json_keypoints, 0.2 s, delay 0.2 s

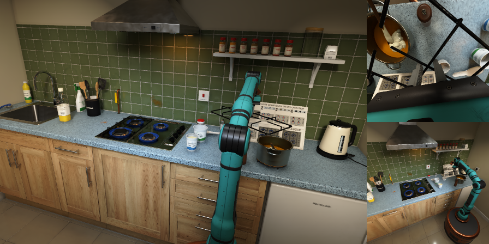R 571 143 267, 0 -1 -100, -46 89 -1, 27. Base. Camera -751 -339 720, 75 55 -36, 60 -80 3
{"arm": {"points": [571.5, 144.0, 386.7, 582.3, 121.8, 267.0, 560.5, 163.9, 266.5]}, "base": [0.0, 0.0, 0.000]}

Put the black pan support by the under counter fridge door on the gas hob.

{"arm": {"points": [546.5, 291.5, 388.2, 551.9, 273.0, 268.2, 540.8, 308.9, 268.1]}}
